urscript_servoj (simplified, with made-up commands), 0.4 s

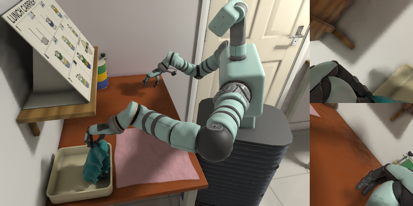R joints 35 36 -17 129 65 -101 52, 492 -140 66, 17 7 -98, 87 47 18, 38, tips 12 14 104, 18 65 105, 3 65 105. L joints 61 103 -55 118 54 -65 104, 557 450 167, 35 15 -92, -84 -39 -38, 0, tips 12 -29 106, 18 -39 105, 4 -39 105. Torso joints 175. Base. Camera 216 927 753, 18 -78 -59, -97 -23 1
right: servoj([0.6032, 0.6344, -0.2963, 2.2514, 1.1305, -1.7577, 0.9055])
right: rq_move(134)
right: set_thumb([0.012, 0.014, 0.104])
right: set_index([0.018, 0.065, 0.105])
right: set_middle([0.003, 0.065, 0.105])
left: servoj([1.0666, 1.7946, -0.9681, 2.0618, 0.9427, -1.1331, 1.8153])
left: rq_move(255)
left: set_thumb([0.012, -0.029, 0.106])
left: set_index([0.018, -0.039, 0.105])
left: set_middle([0.004, -0.039, 0.105])
set_torso([0.175])
set_base([0.000, 0.000, 0.0000])

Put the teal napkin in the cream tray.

right: servoj([0.6003, 0.6334, -0.2973, 2.2502, 1.1273, -1.7546, 0.9028])
right: rq_move(136)
left: servoj([1.0319, 1.6511, -1.0489, 1.8988, 0.7828, -1.0456, 1.8254])
left: set_thumb([0.013, -0.039, 0.102])
left: set_index([0.017, -0.035, 0.102])
left: set_middle([0.004, -0.037, 0.104])
set_torso([0.176])
set_base([0.000, 0.000, -0.0003])
